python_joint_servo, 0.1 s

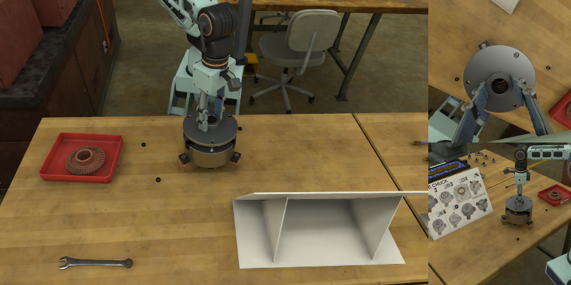R joints 46 40 89 97 -40 84 -12, 470 99 1031, 0 0 -100, 86 -52 0, 52. Torso joints 273. Base. Camera 1079 175 1583, -68 -7 -73, -16 99 6
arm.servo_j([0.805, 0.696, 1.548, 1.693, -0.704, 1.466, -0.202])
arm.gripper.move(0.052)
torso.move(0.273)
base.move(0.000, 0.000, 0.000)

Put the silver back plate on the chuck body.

arm.servo_j([0.812, 0.691, 1.557, 1.692, -0.700, 1.470, -0.204])
arm.gripper.move(0.042)
